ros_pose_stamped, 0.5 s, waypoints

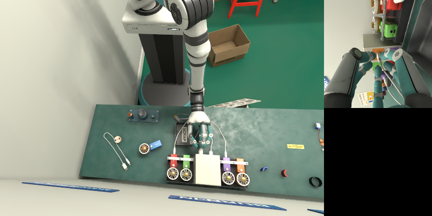R 621 301 887, 97 15 -21, -25 77 -59, 25, tips 0 -20 146, 19 -6 146, 12 17 147, -12 17 147, -20 -6 147. Base. Camera 775 255 1681, -36 -18 -92, -16 98 -13
pose: {position: {x: 0.6211, y: 0.3010, z: 0.8866}, orientation: {x: -0.304, y: 0.715, z: -0.152, w: 0.612}}
gripper: {position: 0.0254}
thumb: {thumb_x: 0.0000, thumb_y: -0.0204, thumb_z: 0.1462}
index: {index_x: 0.0195, index_y: -0.0063, index_z: 0.1464}
middle: {middle_x: 0.0123, middle_y: 0.0172, middle_z: 0.1468}
ring: {ring_x: -0.0119, ring_y: 0.0167, ring_z: 0.1465}
little: {little_x: -0.0199, little_y: -0.0064, little_z: 0.1467}
base: {forward: 0.0000, left: 0.0000, turn_left: 0.000}

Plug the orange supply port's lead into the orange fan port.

pose: {position: {x: 0.5999, y: 0.2677, z: 0.9242}, orientation: {x: -0.454, y: 0.667, z: -0.285, w: 0.517}}
gripper: {position: 0.0402}
thumb: {thumb_x: 0.0000, thumb_y: -0.0284, thumb_z: 0.1461}
index: {index_x: 0.0265, index_y: -0.0083, index_z: 0.1464}
middle: {middle_x: 0.0163, middle_y: 0.0222, middle_z: 0.1468}
ring: {ring_x: -0.0169, ring_y: 0.0227, ring_z: 0.1465}
little: {little_x: -0.0269, little_y: -0.0084, little_z: 0.1468}
base: {forward: 0.0001, left: 0.0000, turn_left: 0.000}
